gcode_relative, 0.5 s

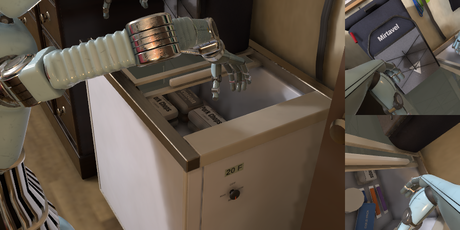R 698 -185 770, -13 -33 -94, 86 43 -27, 108, tips 16 23 127, 25 155 127, 7 155 127, -12 156 122, -28 156 103. L 552 194 922, 12 -10 -99, -98 12 -13, 108, tips 16 -23 126, 25 -155 127, 6 -155 127, -11 -156 122, -28 -156 103. Camera 11 -1092 1475, 40 72 -57, 87 -49 0

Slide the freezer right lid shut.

T1 G91 G1 X-45.6 Y39.3 Z59.4 A-8.5 B-0.6 C18.6 S108.0
T2 G91 G1 X0.0 Y-0.1 Z0.0
